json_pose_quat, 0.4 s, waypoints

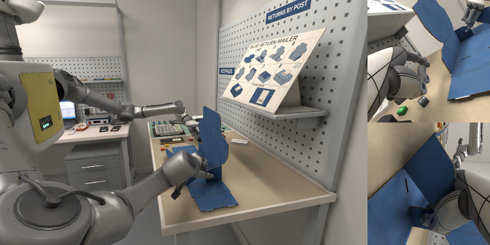R 677 -133 39, 80 16 -59, -15 99 7, 0, tips 17 43 133, 18 56 136, 7 49 67, -11 47 60. L 741 219 25, 18 -49 -85, -36 77 -52, 0, tips 27 -86 102, 31 -119 131, 5 -43 71, -11 -41 63. Base. Camera 453 -728 425, 20 94 -28, 98 -21 -2
{"right": {"position": [0.677, -0.133, 0.039], "rotation": [0.451, -0.051, 0.889, 0.063], "gripper": 0.000, "thumb": [0.017, 0.043, 0.133], "index": [0.018, 0.056, 0.136], "middle": [0.007, 0.049, 0.067], "ring": [-0.011, 0.047, 0.060]}, "left": {"position": [0.741, 0.219, 0.025], "rotation": [0.036, -0.202, 0.941, -0.270], "gripper": 0.000, "thumb": [0.027, -0.086, 0.102], "index": [0.031, -0.119, 0.131], "middle": [0.005, -0.043, 0.071], "ring": [-0.011, -0.041, 0.063]}, "base": [0.000, 0.000, 0.000]}

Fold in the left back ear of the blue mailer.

{"right": {"position": [0.676, -0.135, 0.027], "rotation": [0.443, -0.044, 0.893, 0.059], "thumb": [0.020, 0.070, 0.120], "index": [0.024, 0.025, 0.119], "middle": [0.007, 0.048, 0.069], "ring": [-0.011, 0.046, 0.061]}, "left": {"position": [0.706, 0.196, 0.015], "rotation": [0.039, -0.192, 0.944, -0.265], "thumb": [0.028, -0.085, 0.102], "index": [0.031, -0.118, 0.131], "middle": [0.005, -0.043, 0.069], "ring": [-0.011, -0.041, 0.064]}, "base": [0.000, 0.000, -0.001]}
